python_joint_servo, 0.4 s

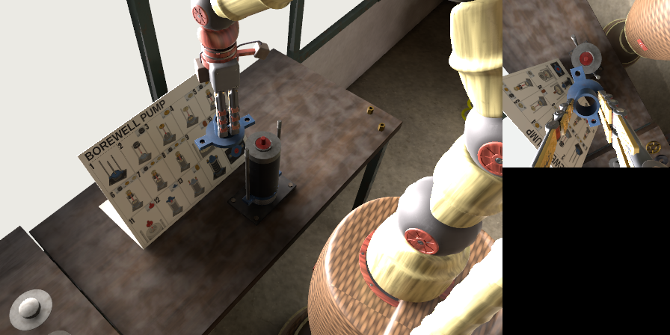R joints 6 -6 30 103 0 52 -57, 494 -46 341, 0 0 -100, -78 63 0, 46. Torso joints 256. Base. Camera 82 470 1060, 33 -49 -81, -84 -55 -1
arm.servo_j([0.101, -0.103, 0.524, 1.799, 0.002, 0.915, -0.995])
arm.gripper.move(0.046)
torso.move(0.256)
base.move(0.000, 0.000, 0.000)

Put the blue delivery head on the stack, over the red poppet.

arm.servo_j([0.240, -0.141, 0.540, 1.850, -0.006, 0.888, -1.358])
arm.gripper.move(0.037)
